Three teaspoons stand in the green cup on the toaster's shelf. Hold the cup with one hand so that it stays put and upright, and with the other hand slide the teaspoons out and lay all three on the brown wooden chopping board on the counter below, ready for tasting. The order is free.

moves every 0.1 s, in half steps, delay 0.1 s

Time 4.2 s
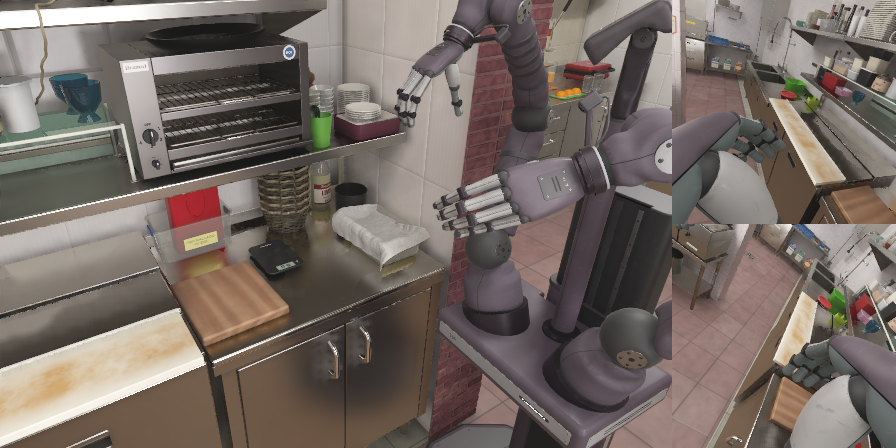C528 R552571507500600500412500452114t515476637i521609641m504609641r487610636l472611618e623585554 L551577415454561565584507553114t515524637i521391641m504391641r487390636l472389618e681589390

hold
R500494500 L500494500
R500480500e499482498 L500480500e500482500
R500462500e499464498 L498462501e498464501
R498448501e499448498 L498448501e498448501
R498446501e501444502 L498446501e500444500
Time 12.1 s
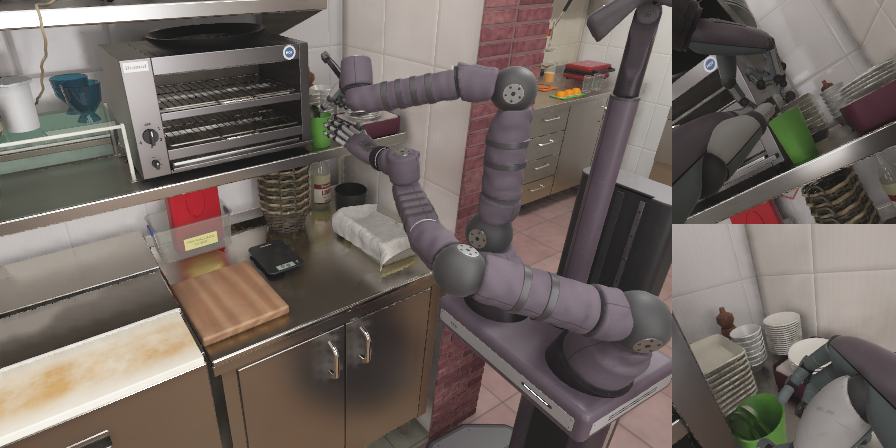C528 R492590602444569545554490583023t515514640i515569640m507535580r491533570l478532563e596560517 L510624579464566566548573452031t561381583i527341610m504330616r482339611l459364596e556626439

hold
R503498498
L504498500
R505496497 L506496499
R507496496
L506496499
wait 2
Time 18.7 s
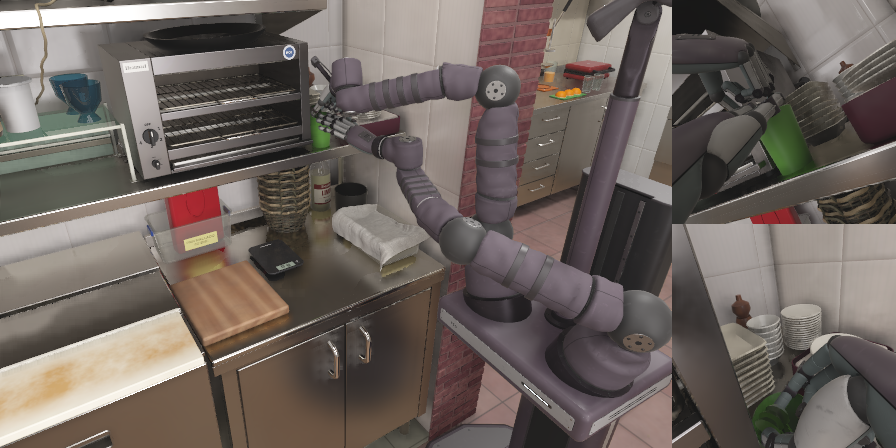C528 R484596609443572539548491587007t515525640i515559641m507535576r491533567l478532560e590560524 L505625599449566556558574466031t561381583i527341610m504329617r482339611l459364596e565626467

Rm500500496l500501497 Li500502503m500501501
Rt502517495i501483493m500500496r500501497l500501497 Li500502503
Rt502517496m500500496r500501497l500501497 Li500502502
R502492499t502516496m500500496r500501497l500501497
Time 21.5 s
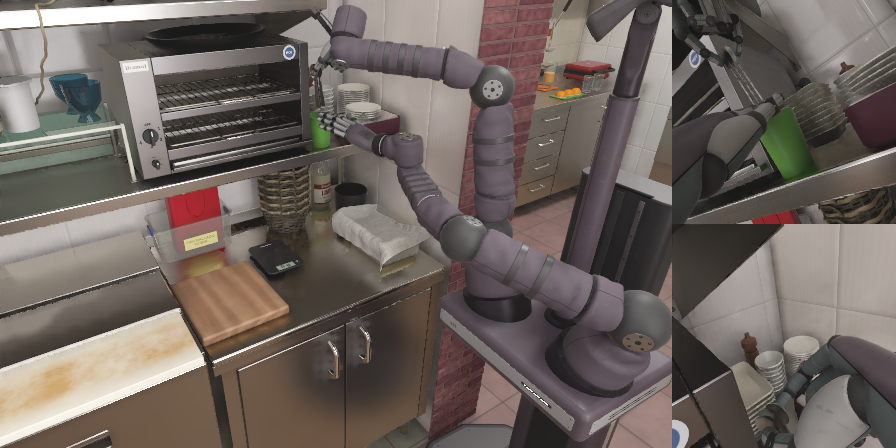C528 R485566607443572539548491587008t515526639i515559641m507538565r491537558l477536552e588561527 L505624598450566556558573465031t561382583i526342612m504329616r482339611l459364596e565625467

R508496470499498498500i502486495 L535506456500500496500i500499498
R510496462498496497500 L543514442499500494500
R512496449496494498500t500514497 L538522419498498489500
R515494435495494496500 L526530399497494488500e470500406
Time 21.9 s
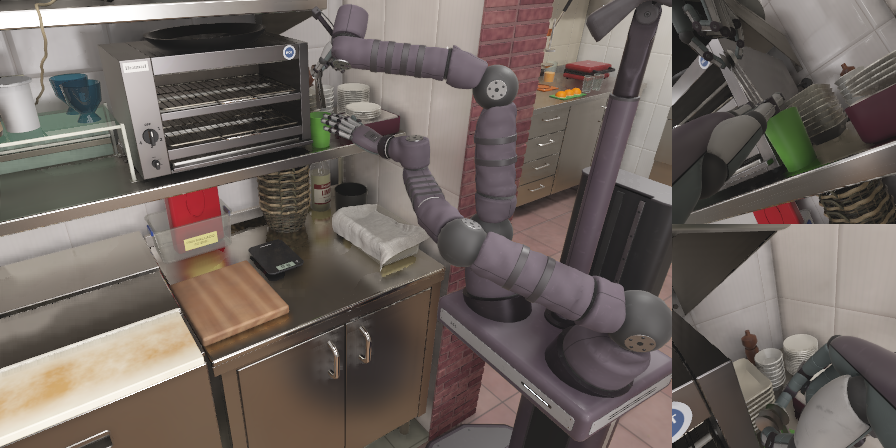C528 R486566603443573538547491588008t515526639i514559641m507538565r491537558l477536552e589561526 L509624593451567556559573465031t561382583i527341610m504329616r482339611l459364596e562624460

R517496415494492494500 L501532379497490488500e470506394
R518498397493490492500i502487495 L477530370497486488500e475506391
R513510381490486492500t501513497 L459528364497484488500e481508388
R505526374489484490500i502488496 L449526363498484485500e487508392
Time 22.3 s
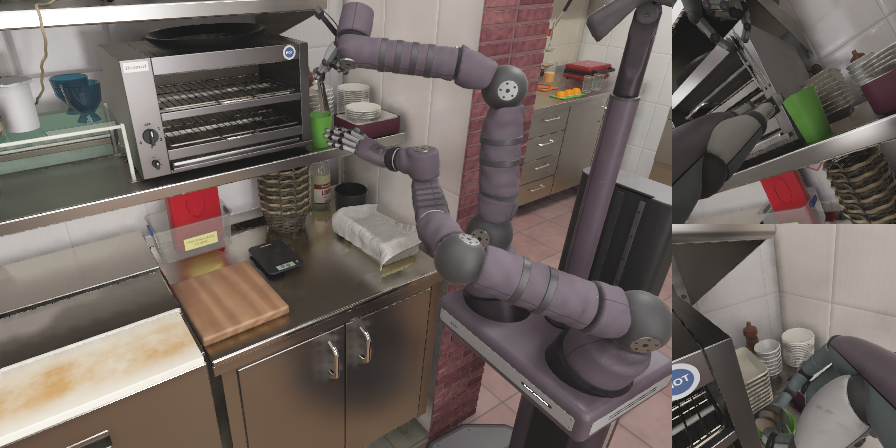C528 R488565593443575535544492590008t515525640i515559641m507538565r491537558l477536552e594560523 L512628578452570554564569467031t561382583i527341610m504329616r482339611l459364596e558624444

R487554384489484490500 L447526362498484485500
R473578400489484490500 L447526362496484486500
R458600420489484490500 L449526363497482488500
R447610438489484490500t502513497 L451526362497482488500
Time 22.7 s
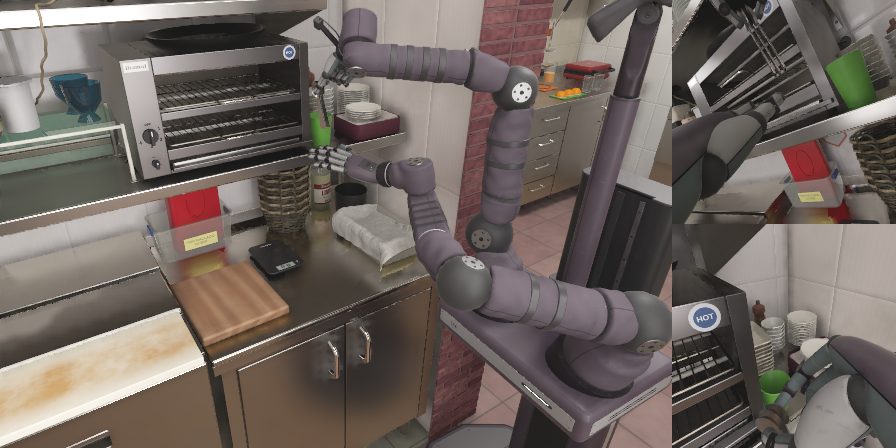C528 R487573572445580525535495594008t515525640i515559641m507538565r491537558l477536552e598560520 L503634553454574549573563473031t561382583i527341610m504329616r482339611l459364596e556625426

R443616450489484490500 L454526362498482489500
R440618454489484490500 L457524360498482489500
R440620454489486490500 L462522357498482489500e521512402
R440620454490486492500 L466522355501480490500
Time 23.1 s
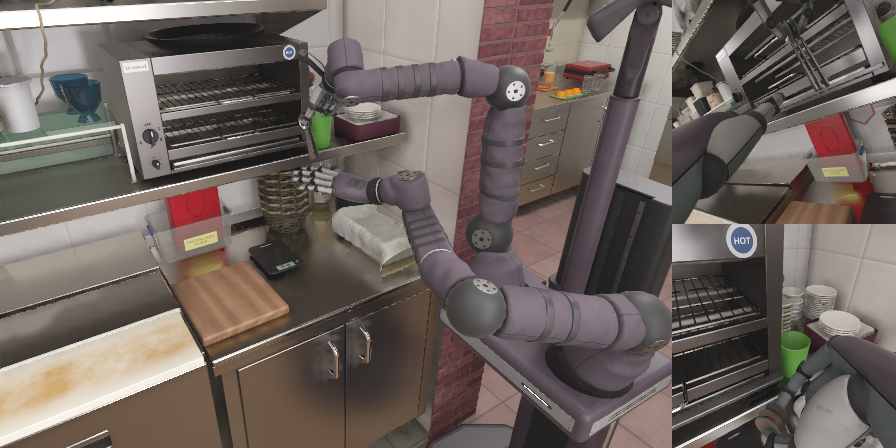C528 R478591562448584516527498596008t515525640i515559641m507538565r491537558l477536552e594560523 L495638531454577543579558480031t561382583i527341610m504329616r482339611l459364596e558626410

R440620454490486492500 L470520355501480490500
R440620454490484492500 L473518356500480493500
R441620456490484492500 L475518355500480493500
R440620457490486492500 L476520354500480493500
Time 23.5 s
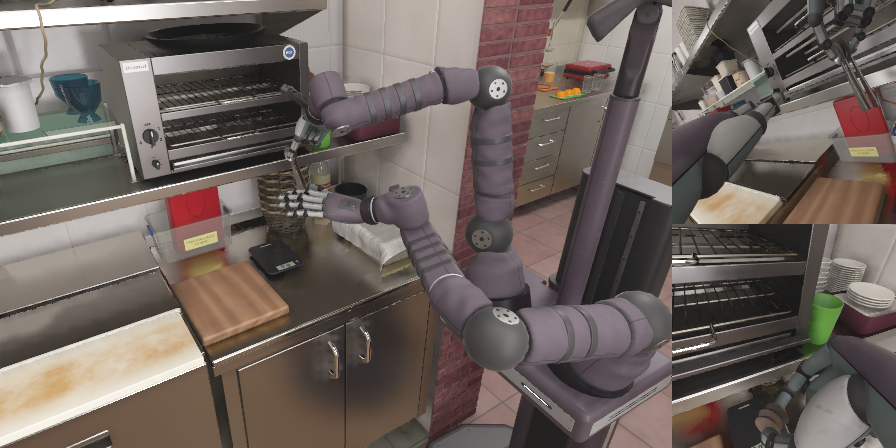C528 R468611555451587508519502598008t515525640i515559641m507538565r491537558l477536552e585562529 L489642508453579539583554489031t561382583i527341610m504329616r482339611l459364596e562629394

R438620458490486492500 L478520353500478493500
R434620460490486492500 L478520353500478493500
R433618461489484490500 L479518354500480493500e554514419
R429616466489484490500 L478518353500480493500e554518426
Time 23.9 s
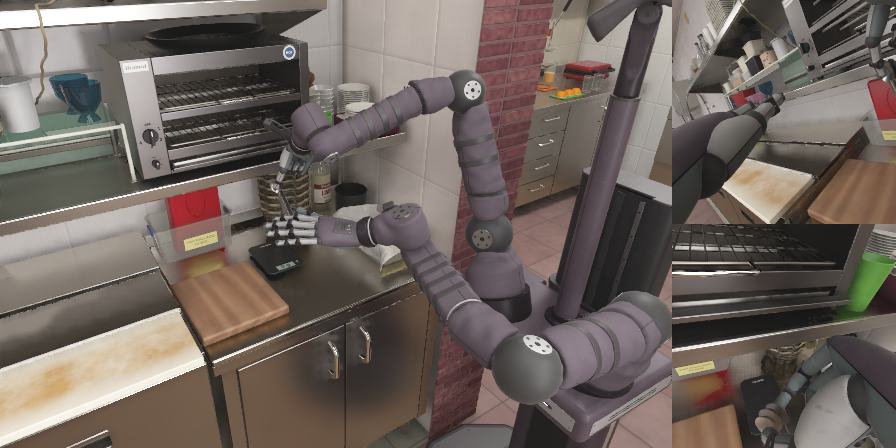C528 R458630548456590499512506599008t515525640i515559641m507538565r491537558l477536552e572566537 L485645485452581534586551500031t561382583i527341610m504329616r482339611l459364596e570630379

R424616470488482491500e396566556 L479518354500480493500e556518430
R420616475488482491500e395576555 L479518354501478495500e557514436
R416614480488482491500e395584550 L479518354501480495500
R414610484488482491500e394590541 L479518359501480495500
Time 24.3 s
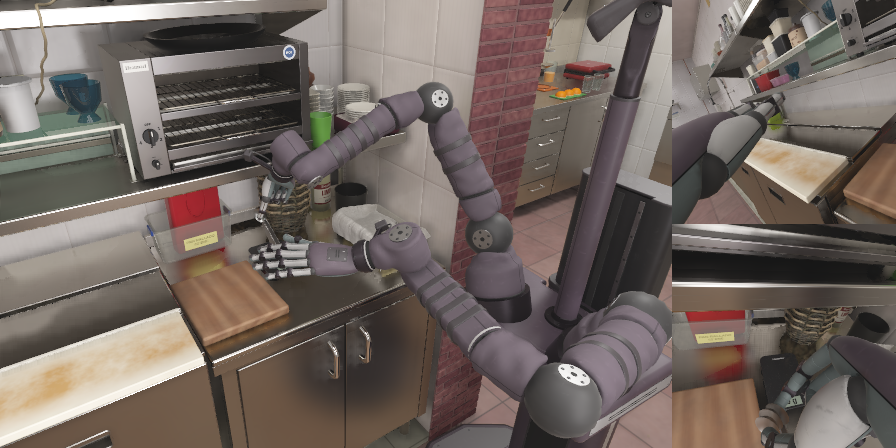C528 R446650542462592490503512599008t515525640i515559641m507538565r491537558l477536552e556575546 L481649461452583529587548510031t561382583i527341610m504329616r482339611l459364596e579633368

R415608485488482491500e400594531 L481516370501482495500
R422608490490484492500e409592523 L482514383501484495500
R442604492491488493500e428580515 L487510403501486495500
R463594496e446564511 L491508422500488496500
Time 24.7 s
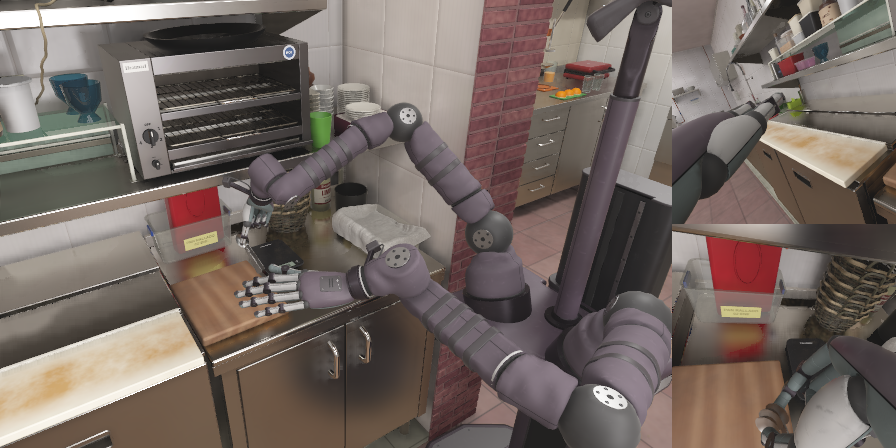C528 R432668539469593480494519598008t515525640i515559641m507538565r491537558l477536552e540590552 L477652440452584525587545519031t561382583i527341610m504329616r482339611l459364596e587634360

R485580497497496499500e466546509 L497504451
R495564499 L500502472
R491550501497500502500
R483540503493500504500
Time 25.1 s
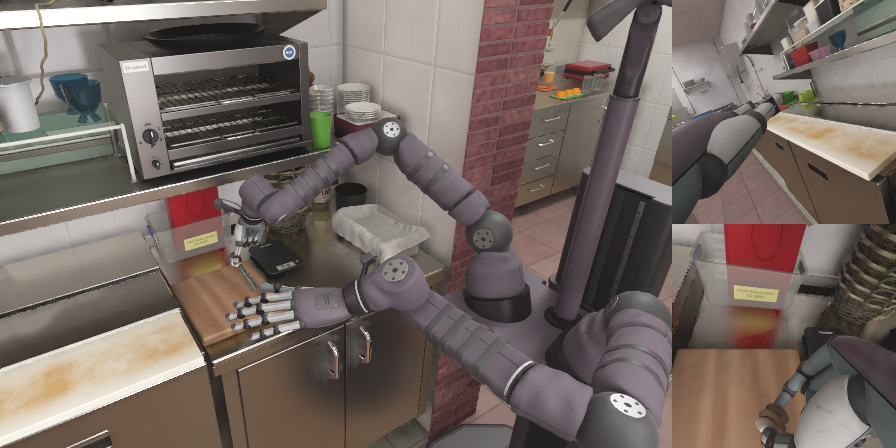C528 R427682538471593477491521597008t515525640i515559641m507538565r491537558l477536552e533598553 L476653430452585523587543523031t561382583i527341610m504329616r482339611l459364596e591634357

R473534505488502507500
R467534503483502507500
R464538502482504508500
R461544500480504509500
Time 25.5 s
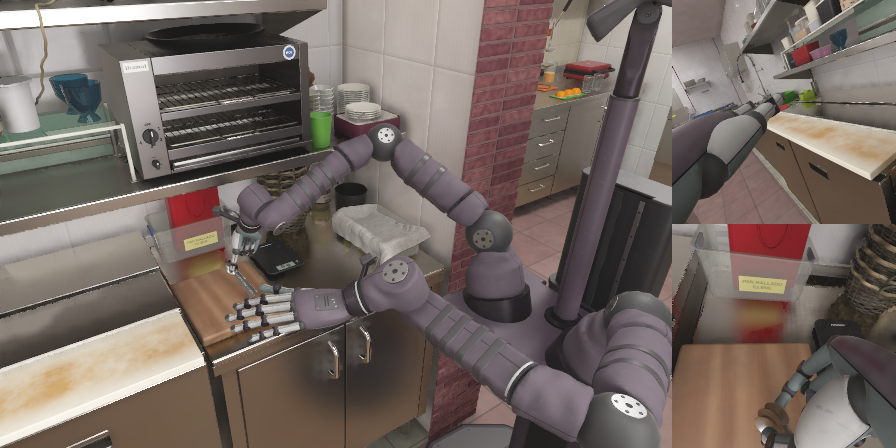C528 R423688539469591473491526596008t515525640i515559641m507538565r491537558l477536552e530603554 L475653430452585522587543524031t561382583i527341610m504329616r482339611l459364596e591634357

R463550496478504510500
R468554493478504510500e480552517
R476554491478504510500
R481552488480504509500
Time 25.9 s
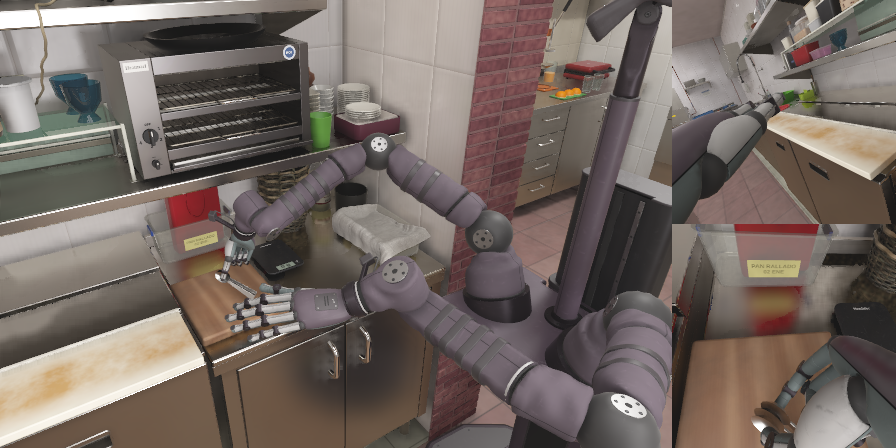C528 R416696538464586463492536593008t516525640i515559641m507538565r491537558l477536552e527610556 L475653430452585522587543524031t561382583i527341610m504329616r482339611l459364596e591634357

R486544485482504508500
R492538486485504506500
R497530488487504505500
R498522489
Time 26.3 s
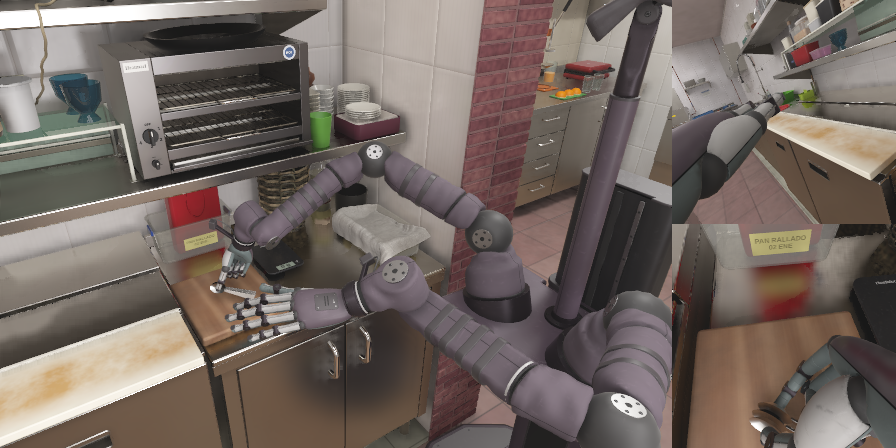C528 R413704536460580455492546589008t516525640i515559641m507538565r491537558l477536552e525616558 L475653430452585522587543524031t561382583i527341610m504329616r482339611l459364596e591634357

R499516491493502504500
R500510493
R501506495497500502500
hold
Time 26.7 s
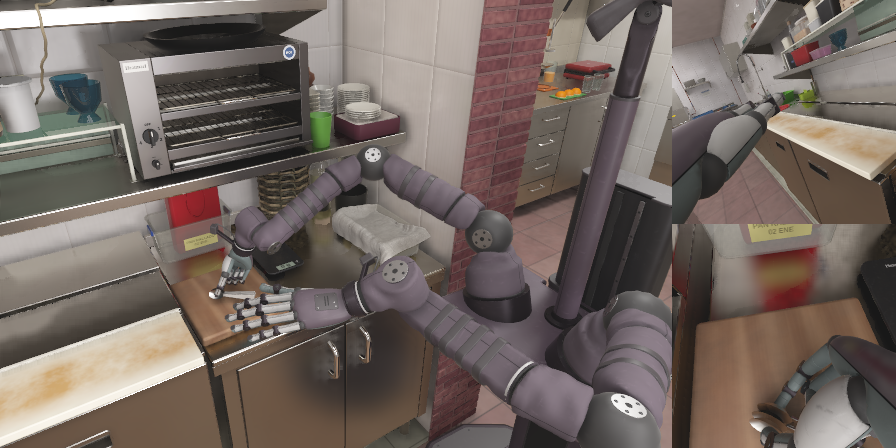C528 R412707534458577453492549587008t516525640i515559641m507538565r491537558l477536552e524618559 L475653430452585522587543524031t561382583i527341610m504329616r482339611l459364596e591634357

R503500498
R503500498
Rt501514496
hold
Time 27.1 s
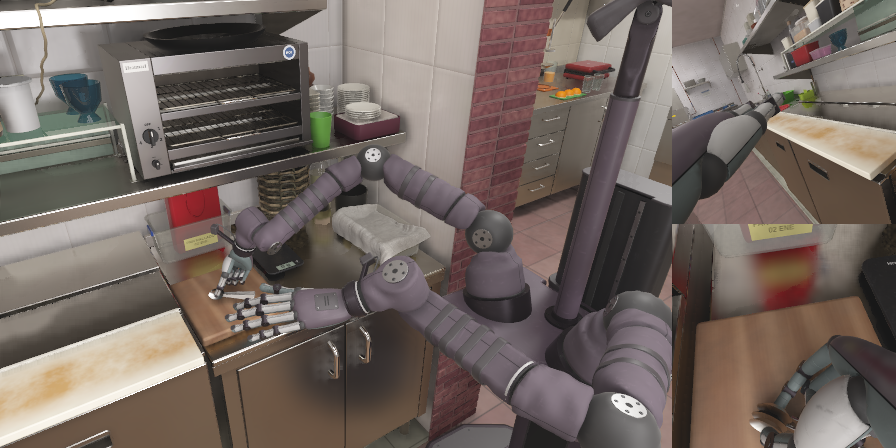C528 R412707534457577452492550586008t516525640i515559641m507538565r491537558l477536552e525618559 L475653430452585522587543524031t561382583i527341610m504329616r482339611l459364596e591634357

Rt500507498i500494498
R503498498t500500501i500499500
Rt500498500i500502500
R504494500t500497500i500505500
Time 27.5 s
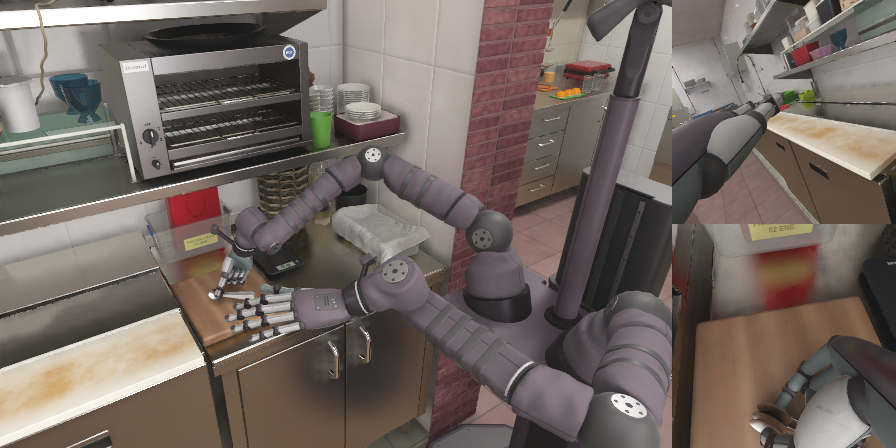C528 R412707534457577452492550586010t516524640i515559641m507538565r491537558l477536552e525618559 L475653430452585522587543524031t561382583i527341610m504329616r482339611l459364596e591634357

R502492503t500491499i500512500m500499503r500498503l500498503
R502490508t500488499i500516500m500499507r500498506l501497506
R501490513t500492500i500515501m500499507r500498506l501497507
R500490516i500512501m500500507r500499507l501498506
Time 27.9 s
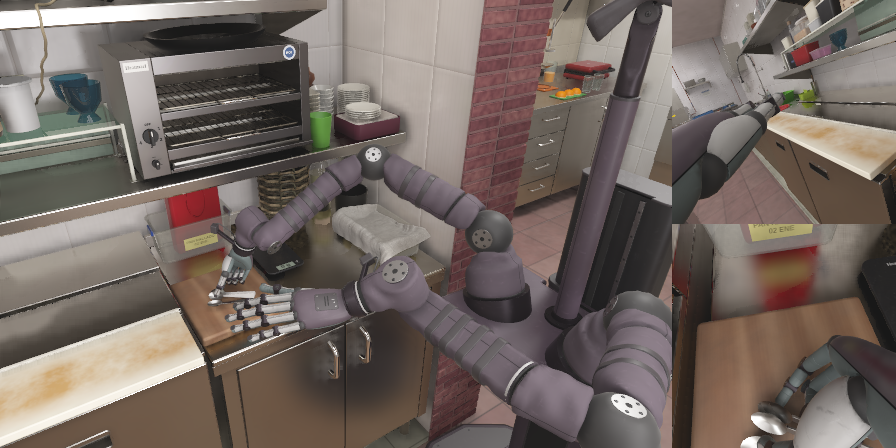C528 R412706534457577452492550586022t516515639i516567640m507537569r491535561l477534555e525618559 L475653430452585522587543524031t561382583i527341610m504329616r482339611l459364596e591634357

R508490518t499501500i499510501m500499506r500498506l500499504
R519488517m500499506r500498505l500499503
R535486512t500501500m500499504e522480517
R546484503i499503501l500500501
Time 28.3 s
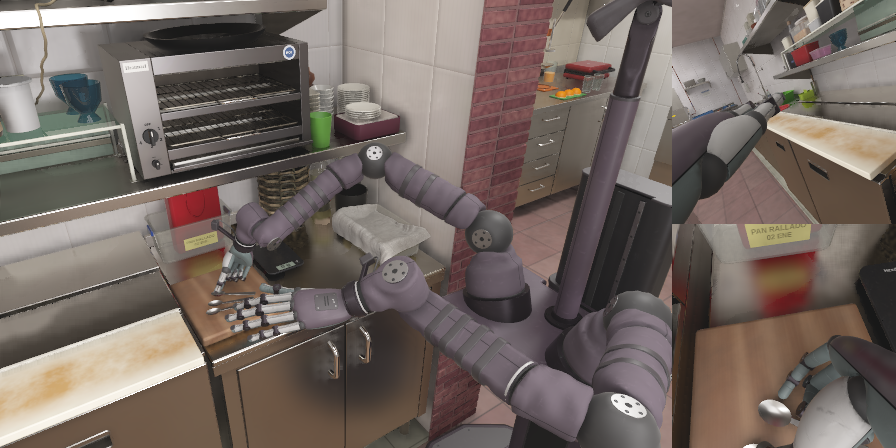C528 R413705537457577452492550586029t515512639i515576640m507536578r491532569l478532561e526616560 L475653430452585522587543524031t561382583i527341610m504329616r482339611l459364596e591634357

R549484489i499500501
R544488476i500494500
R534494464i501493500
R521498457
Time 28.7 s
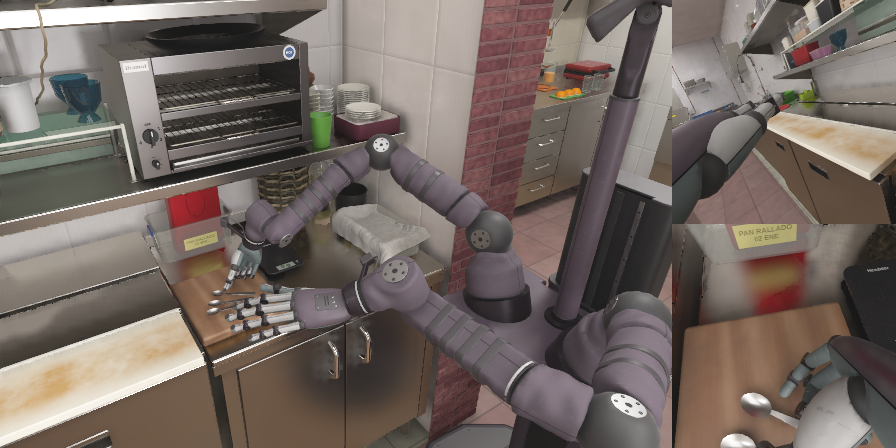C528 R420703536457576452492550586029t515512640i514577641m507535580r491532570l478532562e530611562 L476653430452585522587543523031t561382583i527341610m504329616r482339611l459364596e591634357

R514498452
R509496448
R509496448e490502487
R509496448e488504488
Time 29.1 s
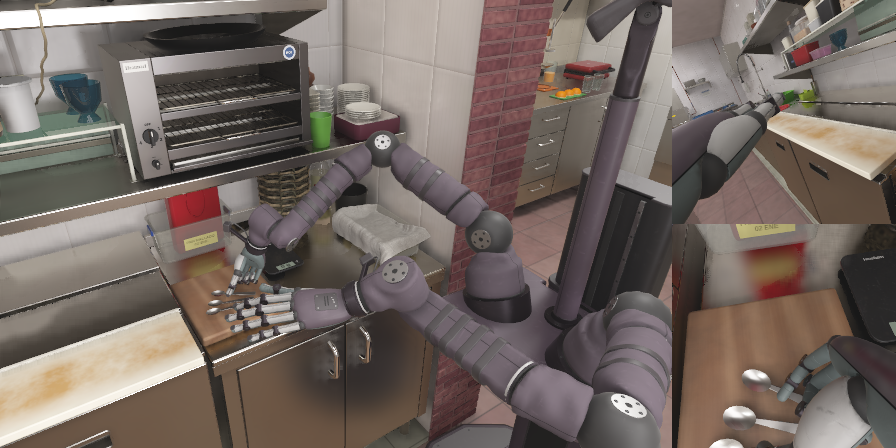C528 R422703529457577452492550586026t515512640i515572641m507535580r491532570l478532562e530609560 L475653430452585522587543524031t561382583i527341610m504329616r482339611l459364596e591634357

R511486452
R513468455
R520450458
R528434453
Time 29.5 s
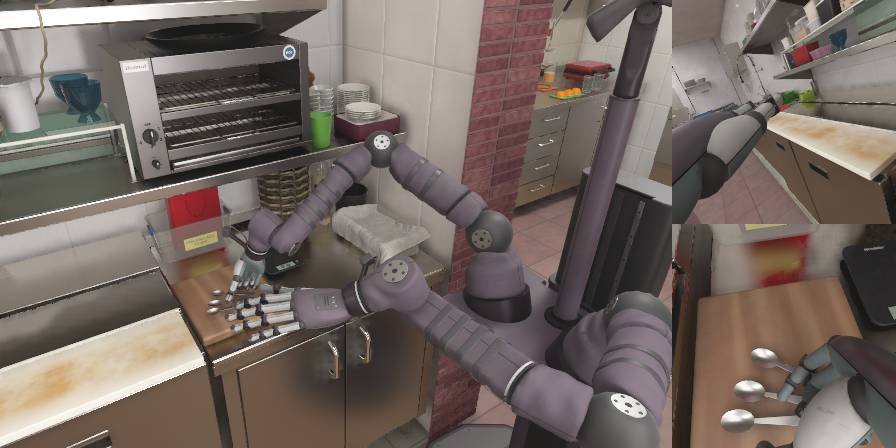C528 R423702522457577452492550586026t515512640i515572641m507535580r491532570l478532562e529608558 L475653430452585522587543524031t561382583i527341610m504329616r482339611l459364596e591634357

R536424444
R543418435e526448480
R545420434
R544426437
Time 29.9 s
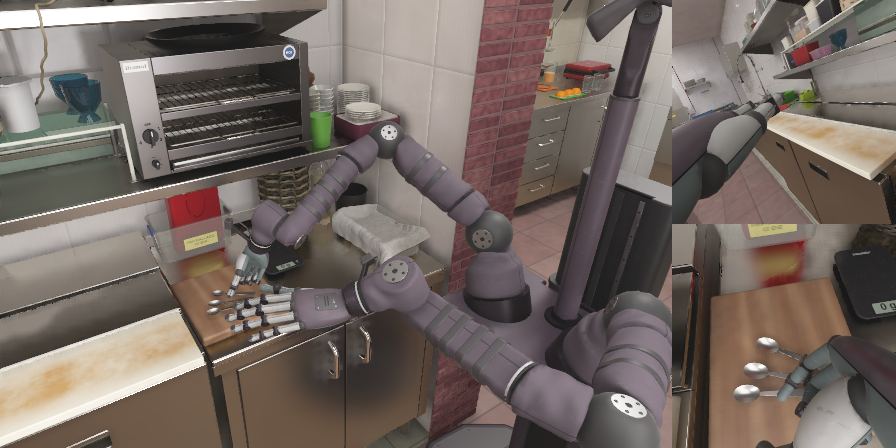C528 R427693515457576452492550586026t515512640i515572641m507535580r491532570l478532562e533600555 L475653430452585522587543524031t561382583i527341610m504329616r482339611l459364596e591634357

R539436444
R533446453
R524462465
R514476480
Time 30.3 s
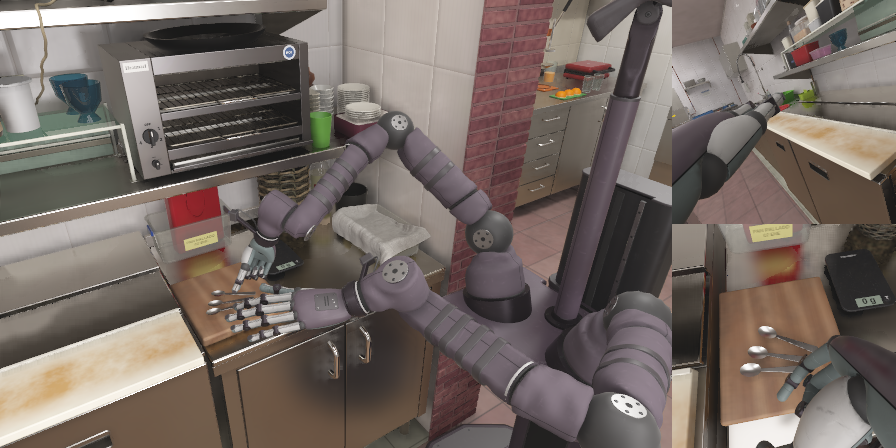C528 R433682505457576452492550586026t515512640i515572641m507535580r491532570l478532562e537593552 L475653430452585522587543524031t561382583i527341610m504329616r482339611l459364596e591634357

R508490490
hold
hold
hold
hold
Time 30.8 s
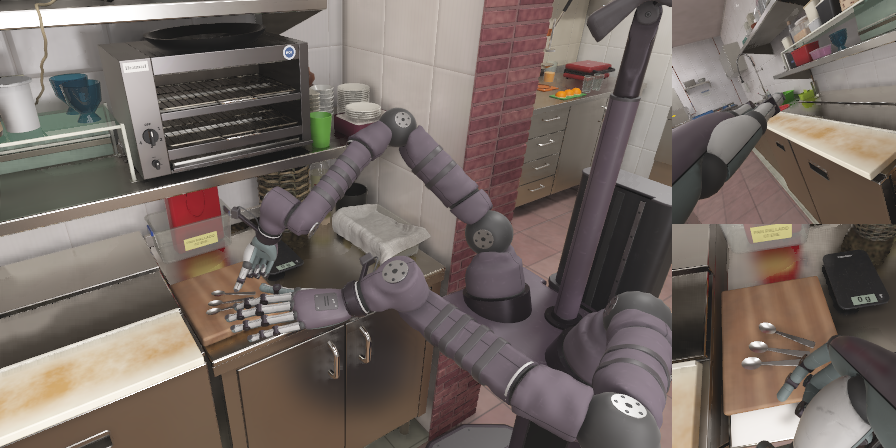C528 R436678502458577452492550586026t515512640i515572641m507535580r491532570l478532562e538591551 L475653430452585522587543524031t561382583i527341610m504329616r482339611l459364596e591634357

hold
R501496502
hold
hold
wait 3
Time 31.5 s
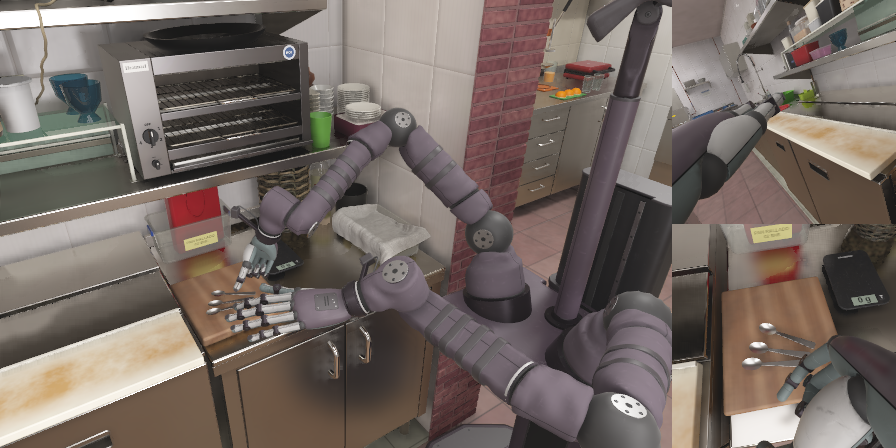C528 R435678502457577452492550586026t515512640i515572641m507535580r491532570l478532562e538591551 L475653430452585522587543524031t561382583i527341610m504329616r482339611l459364596e591634357

hold
hold
hold
hold
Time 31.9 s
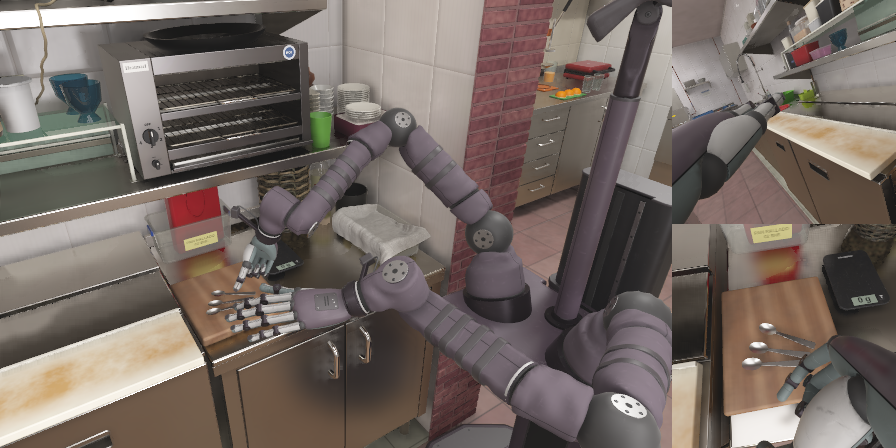C528 R435678502457577452492550586026t515512640i515572641m507535580r491532570l478532562e538591551 L475653430452585522587543524031t561382583i527341610m504329616r482339611l459364596e591634357

hold
hold
hold
hold
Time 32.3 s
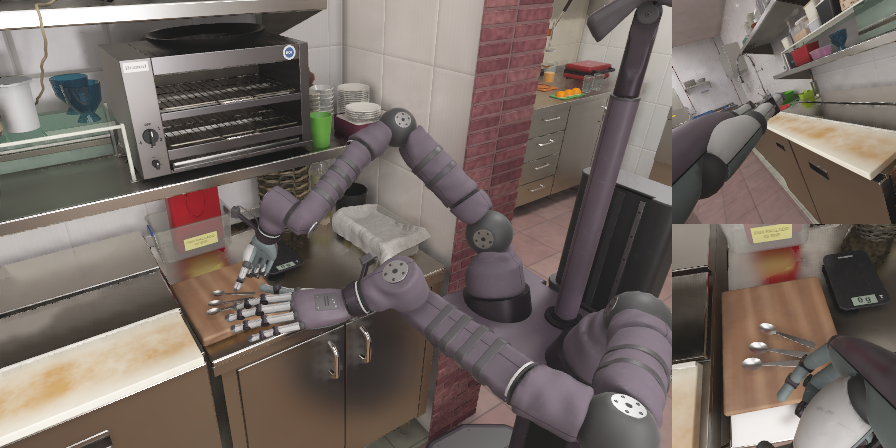C528 R435678502457577452492550586026t515512640i515572641m507535580r491532570l478532562e538591551 L475653430452585522587543524031t561382583i527341610m504329616r482339611l459364596e591634357

done
